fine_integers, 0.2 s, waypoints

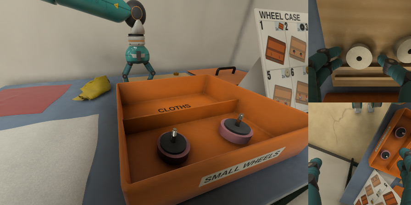R 293 -83 343, 0 0 -100, 0 100 0, 126, tips 0 -75 146, 12 74 147, -12 74 147. L 450 430 28, 0 0 -100, 86 -51 0, 60, tips 0 39 145, 12 -38 146, -12 -38 147. Base. Head 45 30. Camera 172 64 202, 61 61 -50, 71 -71 0
29320,-8279,34264,-24,-31409,12,12610,0,-7488,14559,1152,7363,14674,-1151,7363,14674,45014,43001,2818,-27317,-15472,-83,6002,0,3912,14540,1151,-3829,14640,-1151,-3773,14689,0,0,0,7859,5232

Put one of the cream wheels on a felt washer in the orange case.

29320,-8272,34267,-17,-31417,-17,12610,0,-7487,14559,1152,7360,14675,-1151,7360,14675,44985,43017,2903,-27320,-15470,-83,3125,0,2335,14551,1151,-2285,14649,-1152,-2133,14700,-2,3,0,7866,5180
